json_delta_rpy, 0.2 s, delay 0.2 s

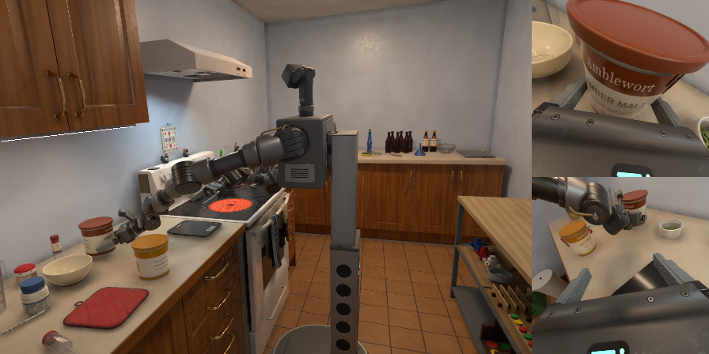R 527 126 1077, 49 78 -37, 85 -53 0, 110. L 813 416 971, 79 46 -39, 50 -86 0, 107. Base. Camera -212 1351 1495, 31 -92 -22, -95 -31 -4

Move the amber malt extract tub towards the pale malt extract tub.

{"left": {"position": {"x": -3.1, "y": -1.5, "z": 1.2}, "rotation": {"roll": 0.2, "pitch": -0.3, "yaw": -1.5}, "grip": 0.88}}
